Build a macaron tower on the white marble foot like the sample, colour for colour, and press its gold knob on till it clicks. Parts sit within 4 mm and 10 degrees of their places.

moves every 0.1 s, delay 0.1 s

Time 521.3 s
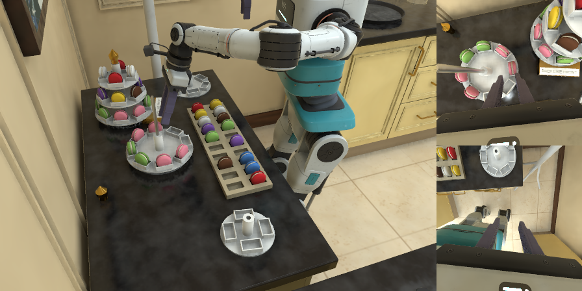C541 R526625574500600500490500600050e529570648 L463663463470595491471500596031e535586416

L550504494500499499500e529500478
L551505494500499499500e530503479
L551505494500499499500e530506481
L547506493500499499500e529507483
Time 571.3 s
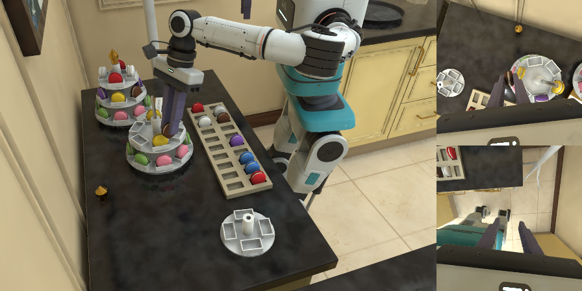C541 R526625574500600500490500600050e529569648 L463643426480595477425500566021e545583410

L460483510499482501500
L465487520499482501500
L471491529499482501500
L477500537499484501500
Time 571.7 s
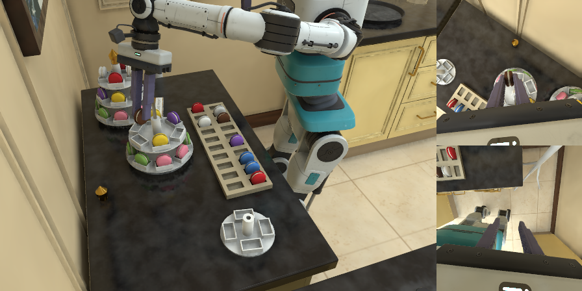C541 R526625574500600500490500600050e529569648 L448638434488595472409500542021e527579428

L482509540499485501500
L488521532500488501500
L492530521500493501500
L496531510500497500500
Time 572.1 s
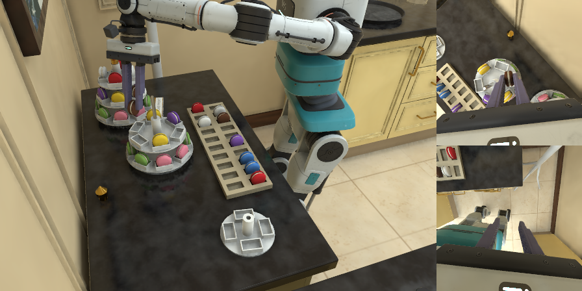C541 R526625574500600500490500600050e529569648 L442646448492595470403500525021e517583441

L498525504500499500500
L500514501
hold
L500500500
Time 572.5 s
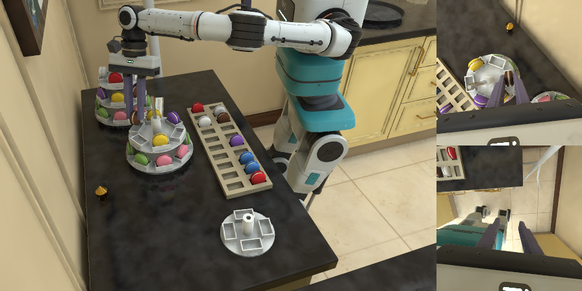C541 R526625574500600500490500600050e529569648 L442653449492595470403500524021e516586441

hold
L500501501
L500506501500499500500
L500511500501499500500
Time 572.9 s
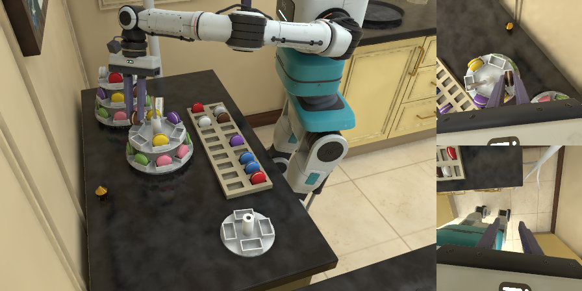C541 R526625574500600500490500600050e529569648 L441654449492595470403500524021e516586441

L499512500
L499511500500500500510
L500507500
hold
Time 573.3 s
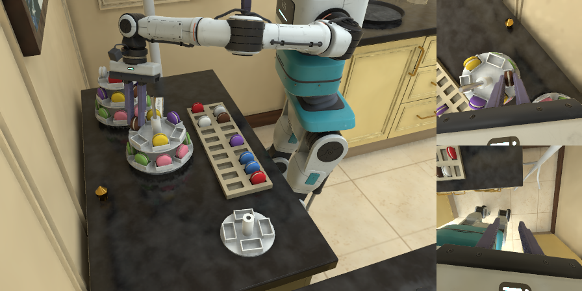C541 R526625574500600500490500600050e529569648 L441658449493595470403500524025e515588441

hold
hold
hold
hold
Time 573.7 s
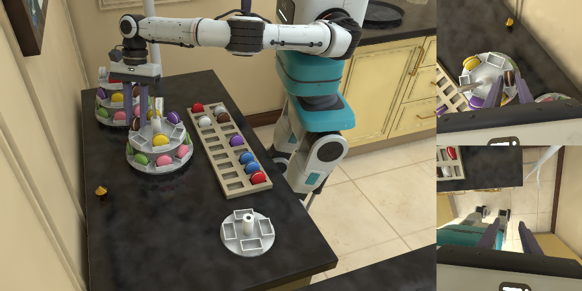C541 R526625574500600500490500600050e529569648 L441658449493595470403500524031e516588441

hold
L501490501
L503479503500502500500
L512475511500507500500e509482493
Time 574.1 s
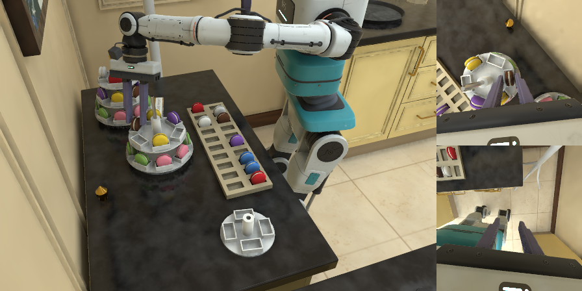C541 R526625574500600500490500600050e529569648 L442654450492595470403500525031e516586440

L522478520500511500500e513480487
L529487526500515500500
L533497529500517499500
L534502528500517499500
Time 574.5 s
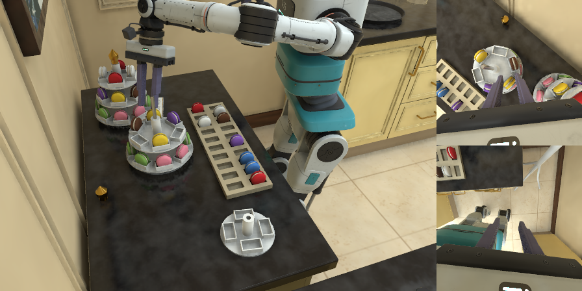C541 R526625574500600500490500600050e529570648 L453648460486595472411500545031e523579433

L535504526500517499500
L537506524500518499500
L538507522501518499500
L539508519501517499500
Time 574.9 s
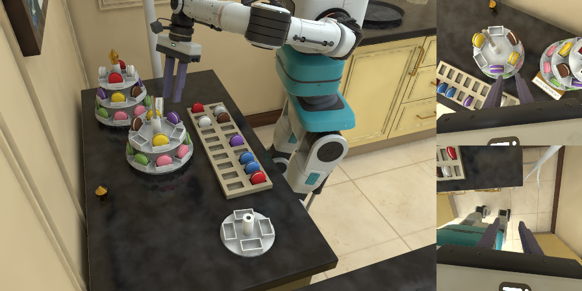C541 R526625574500600500490500600050e529570648 L469650471478595477426500567031e528578427

L540510517500517499500e512499487
L541512516500518499500e512499488
L542512515500518499500
L542513515500517499500
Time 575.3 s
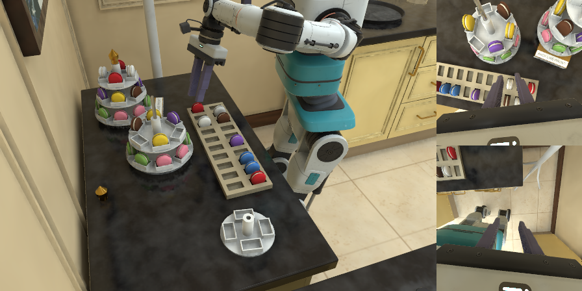C541 R526625574500600500490500600050e529570648 L487654478473595483446500584031e534578421

L540515514500517499500
L536521512501515499500
L528526510501512499500
L517527506500507499500e494509501
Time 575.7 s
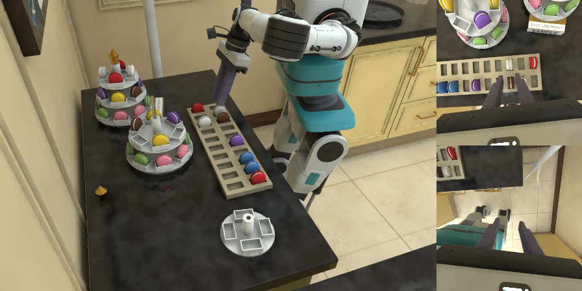C541 R526625574500600500490500600050e529570648 L501661483470595489465500594031e535581418

L508523503500503499500e494507503
L503513501
L500504500
hold
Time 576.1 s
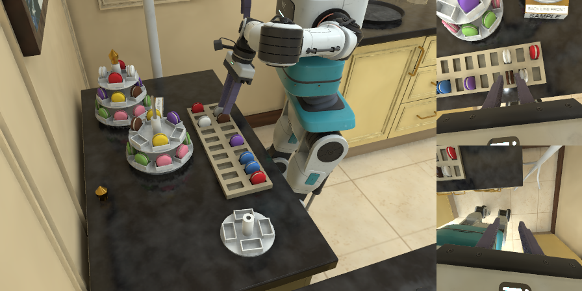C541 R526625574500600500490500600050e529570648 L504669484470595490469500595031e533584419

L500500500
L500502500
L500509500
L499517500
L499520500
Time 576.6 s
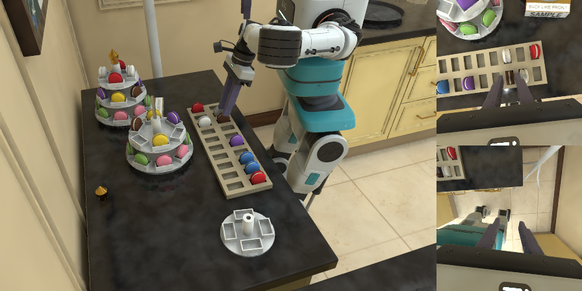C541 R526625574500600500490500600050e529570648 L504673484471595490469500595031e532587420

L500518500
L500511500
hold
hold
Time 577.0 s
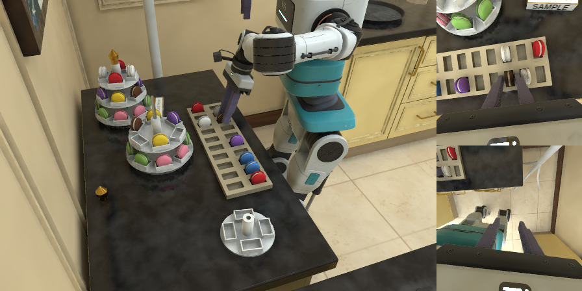C541 R526625574500600500490500600050e529570648 L504679484470595490469500595031e530590420

L500499500500500500486
hold
L500500500
hold
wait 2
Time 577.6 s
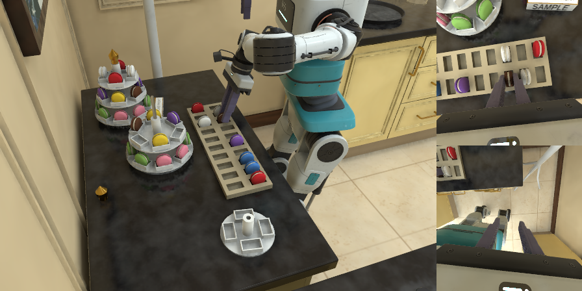C541 R526625574500600500490500600050e529570648 L504678484470595490469500595021e530590420

hold
L500500500500500500494
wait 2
L500489500
L499477499
L497467496500497499500e512480495
L493462491500493499500e515478494
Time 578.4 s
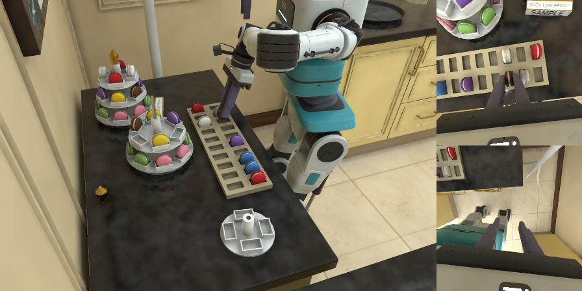C541 R526625574500600500490500600050e529570648 L504670483471595490467500595021e533585419

L487465484500488500500
L482473478500484500500
L480479474500482500500
L480481474499482500500
